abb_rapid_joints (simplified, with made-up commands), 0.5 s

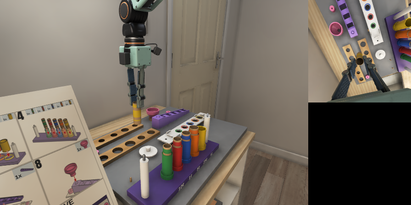R joints -13 43 -18 74 14 65 -91, 628 25 160, 1 0 -100, -100 10 -1, 28. Torso joints 341. Base. Camera 193 414 345, 64 -70 -32, -74 -67 -1
MoveAbsJ [-13.1,43.0,-18.0,74.0,13.7,64.6,-90.5], v10, fine, tool0;
g_MoveTo 28.0;
Set_torso [341.3];
Set_base [0.0,0.0,0.0];

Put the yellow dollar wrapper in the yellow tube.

MoveAbsJ [-15.2,20.0,-19.9,102.7,7.6,58.4,-96.0], v300, fine, tool0;
g_MoveTo 27.8;
Set_base [-0.2,0.0,0.0];
